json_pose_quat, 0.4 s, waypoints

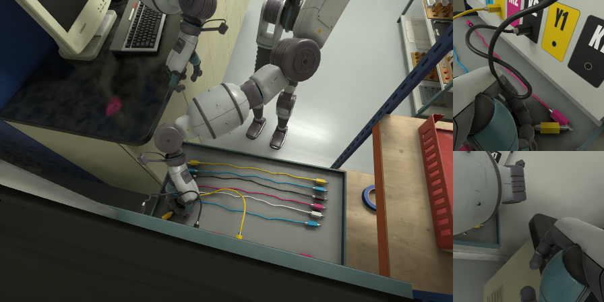R 529 -160 964, 0 -3 -100, 96 -27 1, 17, tips 24 32 133, 25 84 136, 9 54 93. L 902 -10 799, 57 -18 -80, -12 -98 13, 0, tips 25 -49 134, 28 -66 135, 9 -54 84. Base. Camera 947 270 1539, -38 -28 -88, -48 88 -7
{"right": {"position": [0.529, -0.160, 0.964], "rotation": [0.012, 0.797, 0.604, -0.010], "gripper": 0.017, "thumb": [0.024, 0.032, 0.133], "index": [0.025, 0.084, 0.136], "middle": [0.009, 0.054, 0.093]}, "left": {"position": [0.902, -0.010, 0.799], "rotation": [0.082, 0.949, -0.037, 0.303], "gripper": 0.000, "thumb": [0.025, -0.049, 0.134], "index": [0.028, -0.066, 0.135], "middle": [0.009, -0.054, 0.084]}, "base": [0.000, 0.000, 0.000]}

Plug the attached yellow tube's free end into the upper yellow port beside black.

{"right": {"position": [0.530, -0.160, 0.963], "rotation": [0.011, 0.797, 0.604, -0.011]}, "left": {"position": [0.903, -0.010, 0.811], "rotation": [0.083, 0.949, -0.037, 0.302], "thumb": [0.029, -0.075, 0.116], "index": [0.033, -0.042, 0.118], "middle": [0.009, -0.055, 0.079]}}
